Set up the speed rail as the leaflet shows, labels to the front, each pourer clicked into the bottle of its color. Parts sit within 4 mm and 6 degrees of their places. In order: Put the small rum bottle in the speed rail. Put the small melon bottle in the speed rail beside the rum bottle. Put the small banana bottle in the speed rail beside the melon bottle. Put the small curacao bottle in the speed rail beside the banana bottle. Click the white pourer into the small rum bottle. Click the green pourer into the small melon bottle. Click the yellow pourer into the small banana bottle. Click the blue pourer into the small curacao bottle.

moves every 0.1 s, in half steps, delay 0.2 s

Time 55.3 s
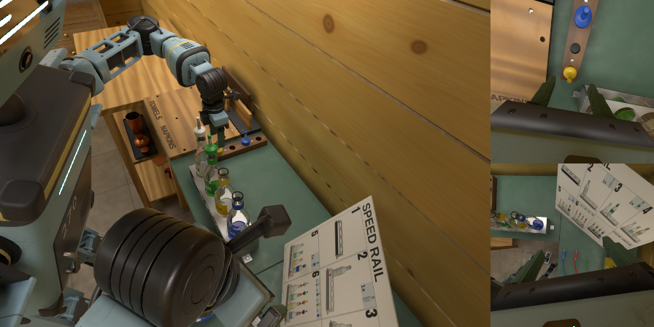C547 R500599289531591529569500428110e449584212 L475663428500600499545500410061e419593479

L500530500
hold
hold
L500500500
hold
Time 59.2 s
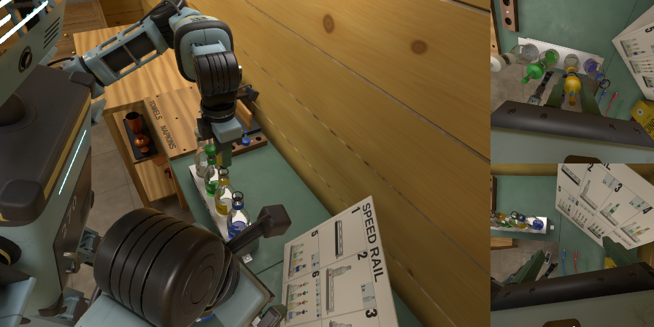C547 R500599289531591529569500428110e449584212 L486618364500600500545500411030e456567435

L500522500
L500526500
L500526500
L500524500
L500520500
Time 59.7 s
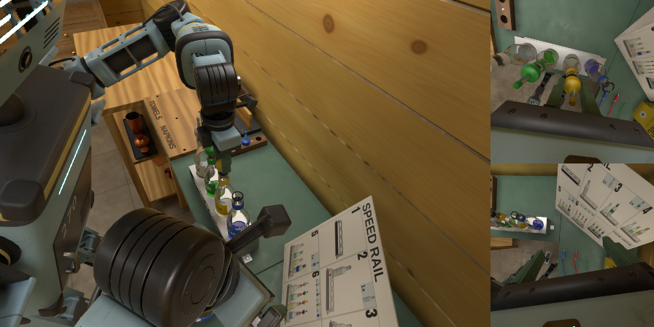C547 R500599289531591529569500428110e449584212 L486623364500600500545500411030e457569435

L500514500
L500512500
L500514500500500500500
hold
hold
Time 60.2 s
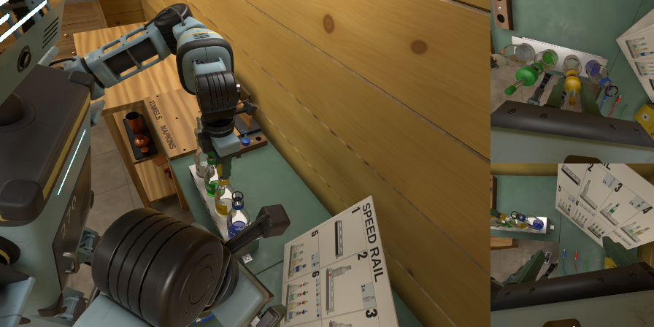C547 R500599289531591529569500428110e449584212 L486626364500600500545500411030e457571435

L500504500
L500498500
L500496500
hold
hold
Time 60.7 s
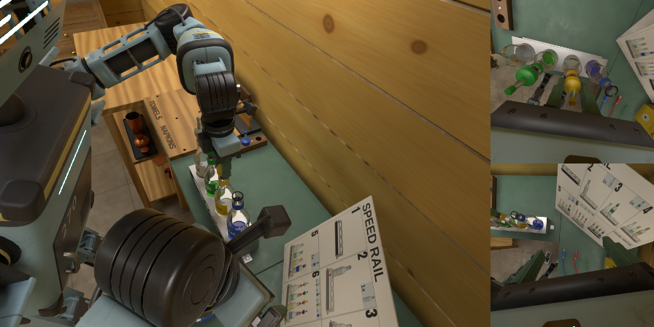C547 R500600289531591529569500428110e449584212 L486626364500600500545500411030e457571435

hold
L500498500500500500530
L502498501
L504490505e494486501
L510480514e492484504
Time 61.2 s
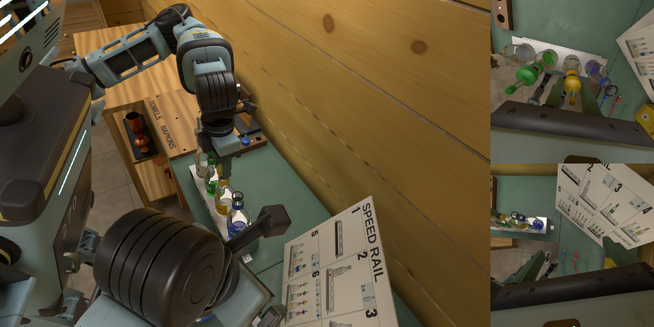C547 R500599289531591529569500428110e449584212 L486626364500600500545500411040e457571435

L526476534
L542484556
L551508582
L549536600
L536552612
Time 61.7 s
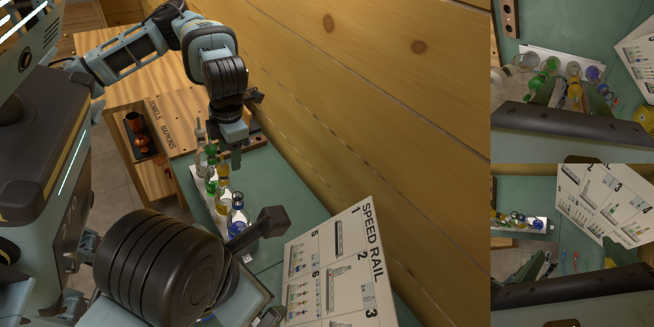C547 R500599289531591529569500428110e449584212 L491621371500600500545500411060e455569439

L524556616e466534566
L512560616e459532566
L503562615e455536564
L498566612e454538558
L497568610e453536553
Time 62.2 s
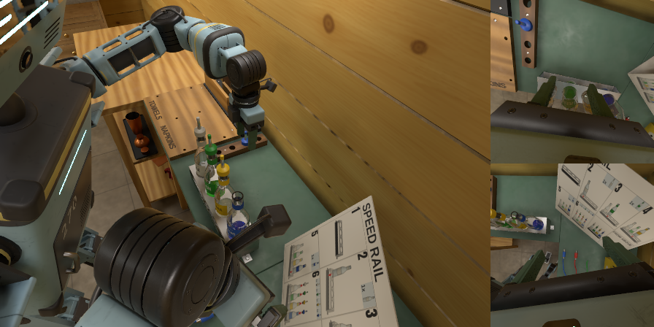C547 R500599289531591529569500428110e449584212 L500635400500600500545500411060e446579456

L497570610e452534547
L499570607
L502578592
L505588573
L505582544
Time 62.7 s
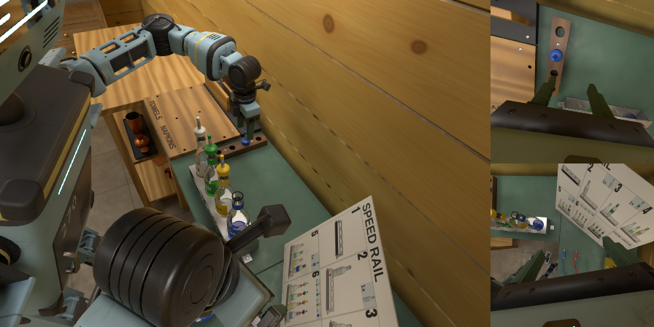C547 R500599289531591529569500428110e449584212 L499653430500600499545499411060e433589470

L503570521
L501550506e508512496
L502530501e508504496
L500512500
hold
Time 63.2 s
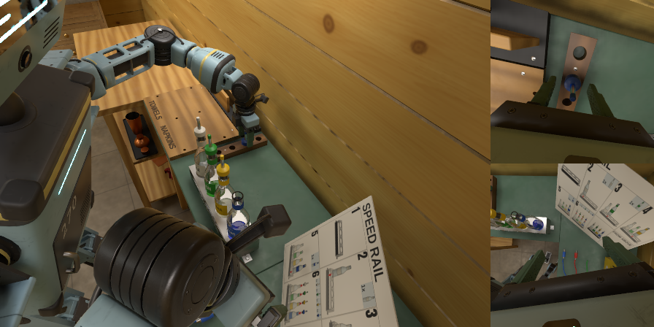C547 R500599289531591529569500428110e449584212 L500673442500600499545499411060e432597472

hold
hold
L500500500502500501460
L500496500502500501460
L500484500500500500460
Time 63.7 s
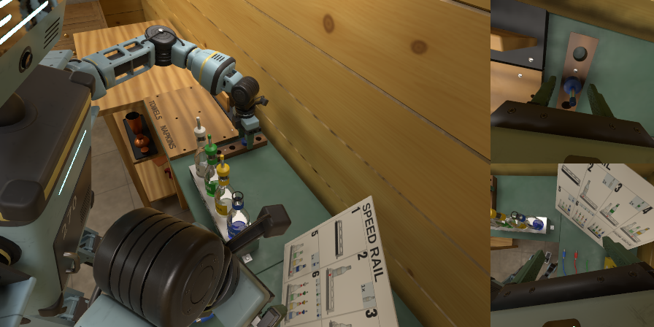C547 R500599289531591529569500428110e449584212 L500675442500600500545500411060e432598472

L499466497500500500460
L500438481500500500469
L500418457
L500414428
L501418405e533460472
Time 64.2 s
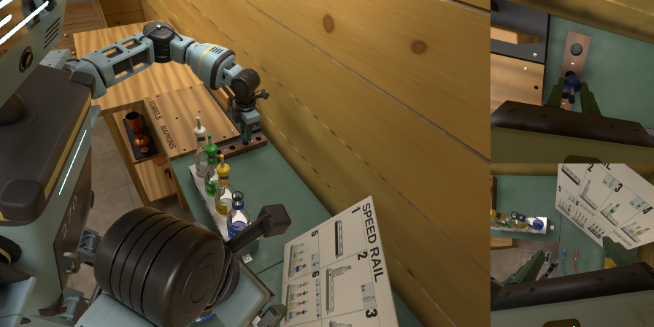C547 R500599289531591529569500428110e450584212 L500665439500600500545500411030e432595472

L502422396500500500500e543458461
L504422392e544460455
L505424395e546462449
L504428392e547458440
L504438385e547460433
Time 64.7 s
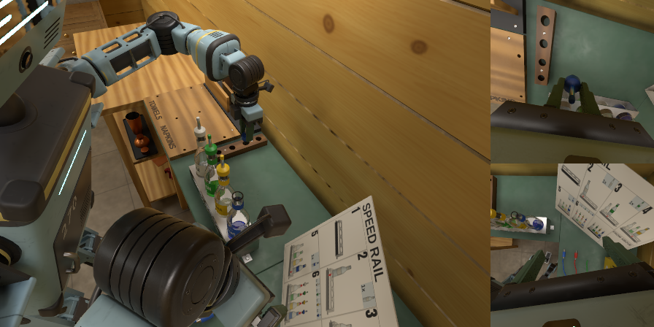C547 R500599289531591529569500428110e450584212 L500643413500600501545500411030e440585464

L504448381
L499456377
L497454378
L491456379e533466409
L485458377
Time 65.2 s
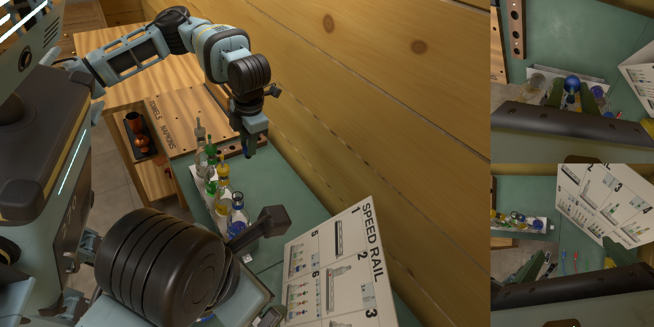C547 R500599289531591529569500428110e449584212 L501627381500600501545501411030e454575444

L480464386
L476474398
L479484426
L486494455
L494500480
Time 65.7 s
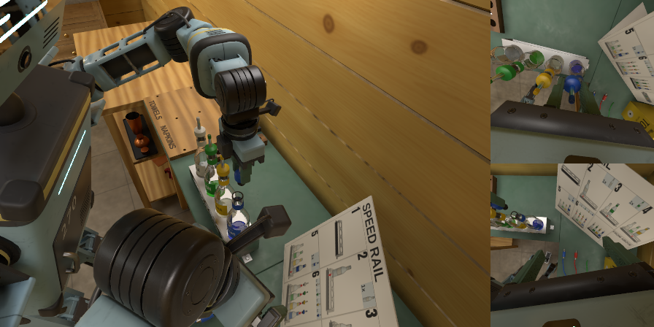C547 R500599289531591529569500428110e449584212 L496618350500600501545501411030e461568420

hold
hold
hold
L498508496
L498516492e501500496
L500520493
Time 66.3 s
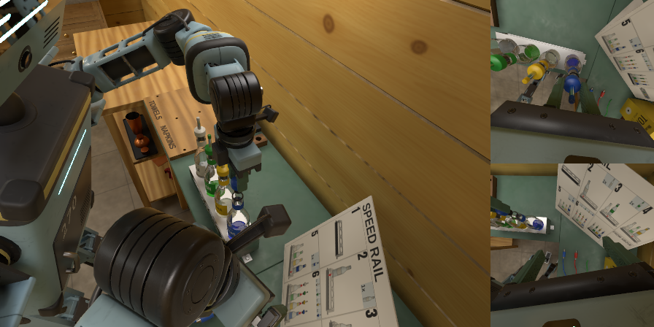C547 R500599289531591529569500428110e449584212 L495617346500600501545500411030e462568415

L499520497
L500526500
L502526501497500501500
L502524501
L500520500500500500500
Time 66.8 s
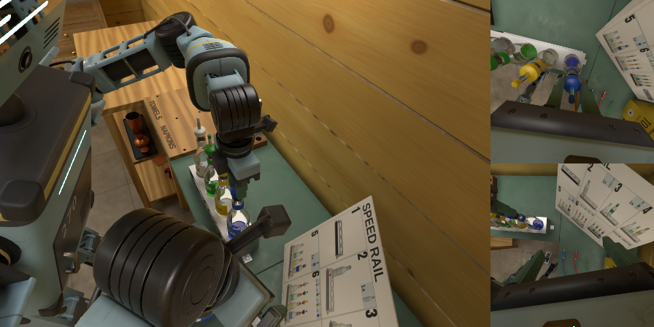C547 R500599289531591529569500428110e449584212 L495623345500600501545501411030e463570415

L500516500
L500518500
hold
hold
hold
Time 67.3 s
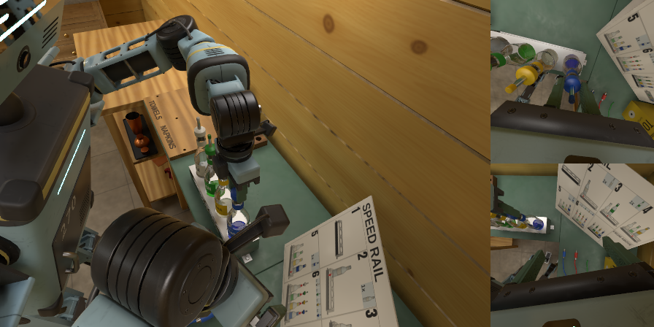C547 R499599289531591529569500428110e449584212 L495625345500600500545500411030e463571415

L501508498
L500498500
L500496500
hold
hold
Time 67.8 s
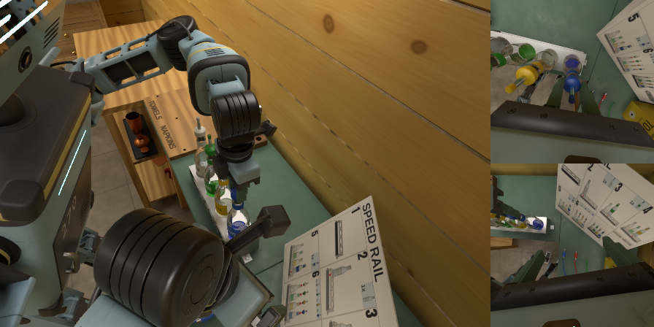C547 R500600289531591529569500428110e449584212 L495625345500600501545501411030e463571415

hold
L501498498498500499531
hold
L500490500
L499478502
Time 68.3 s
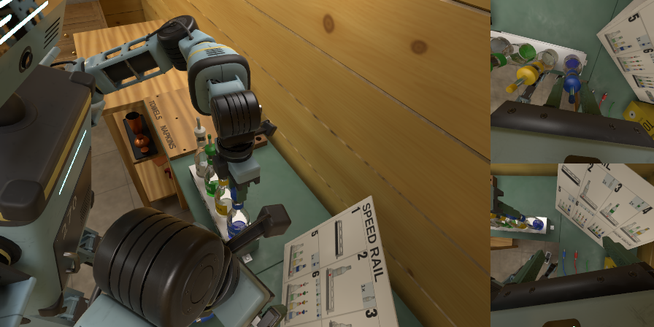C547 R500599289531591529569500428110e449584212 L495625345500600500545500411038e463571415

L497456505
L493440510e488468507
L485426526e478458522
L477420542e473456537
L469430554
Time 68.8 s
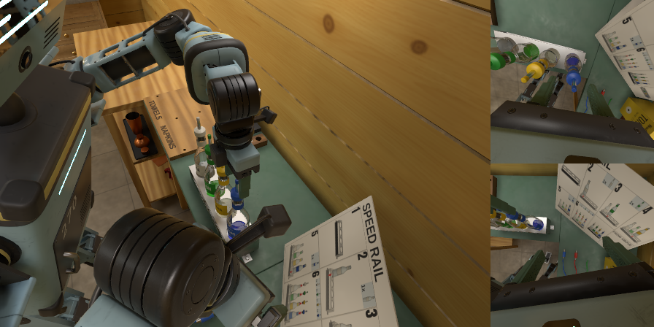C547 R500599289531591529569500428110e449584212 L494616346500600500545500411061e461567416

L469440554
L475462541
L485478526
L494490513
L498498503
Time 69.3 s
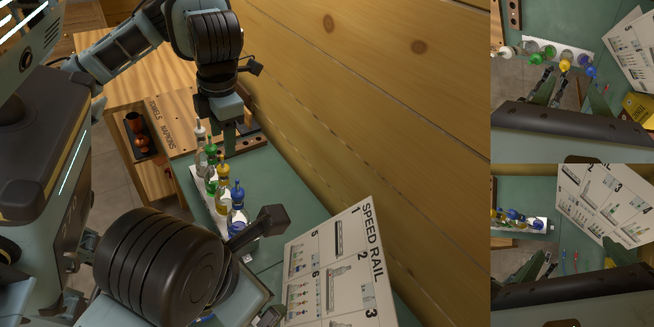C547 R500599289531591529569500428110e449584212 L487599359500600500545499411061e454558427

hold
hold
hold
hold
hold
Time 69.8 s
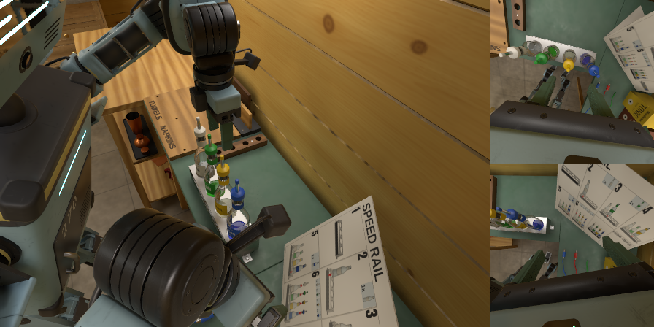C547 R500599289531591529569500428110e449584212 L486597360500600500545500411061e454558429

hold
hold
hold
hold
hold
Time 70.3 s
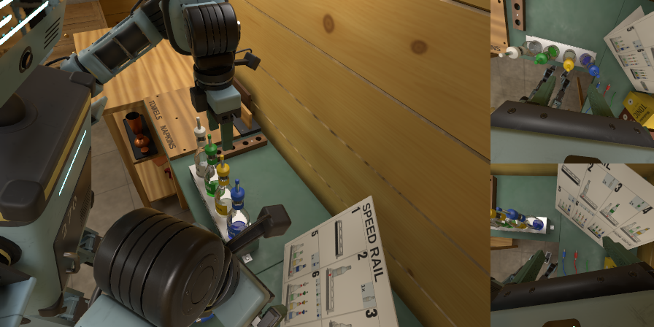C547 R500599289531591529569500428110e450584212 L486598360500600500545500411061e454558429

done
